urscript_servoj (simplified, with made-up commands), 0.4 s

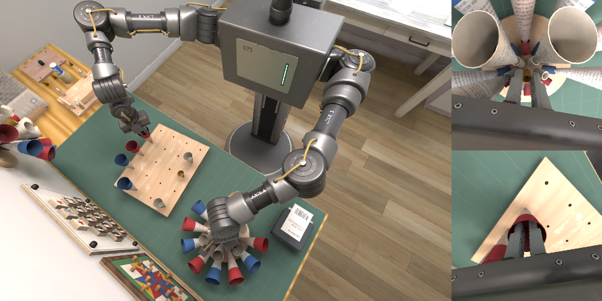R joints 113 52 -126 109 -69 8 92, 480 -396 122, 0 0 -100, -80 61 0, 10. L joints 93 3 -110 49 -71 14 108, 674 122 83, 8 -4 -100, -50 -87 -1, 15. Torso joints 716. Base. Camera 665 190 925, -32 -25 -91, -49 87 -7
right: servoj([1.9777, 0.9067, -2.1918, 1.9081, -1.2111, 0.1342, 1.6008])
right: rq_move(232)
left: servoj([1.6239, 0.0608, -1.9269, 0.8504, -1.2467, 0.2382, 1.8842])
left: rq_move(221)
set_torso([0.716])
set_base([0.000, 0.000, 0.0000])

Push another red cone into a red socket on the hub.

right: servoj([2.0040, 0.9074, -2.1805, 1.9166, -1.2379, 0.1577, 1.6073])
right: rq_move(230)
left: servoj([1.6234, 0.0599, -1.9273, 0.8454, -1.2475, 0.2408, 1.8838])
left: rq_move(233)
set_base([0.000, 0.000, -0.0002])
